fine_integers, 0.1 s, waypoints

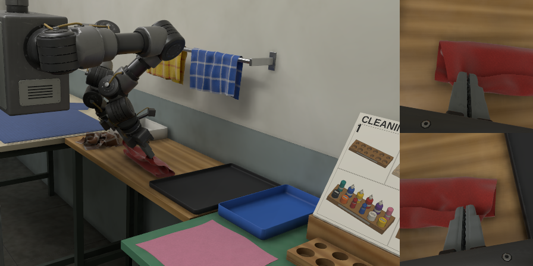R 430 -150 76, 58 4 -81, 7 -100 1, 2. L 449 48 77, 56 -15 -81, -25 -97 0, 2. Base. Camera -409 -1453 598, 61 75 -27, 78 -62 5
42955,-15048,7646,-29750,-1041,-9544,199,44915,4762,7744,28910,-3715,9299,200,0,0,0

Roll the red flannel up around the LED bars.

42616,-14998,6365,-29697,-1256,-9379,137,44146,5008,6471,28930,-3474,9438,159,54,0,-2
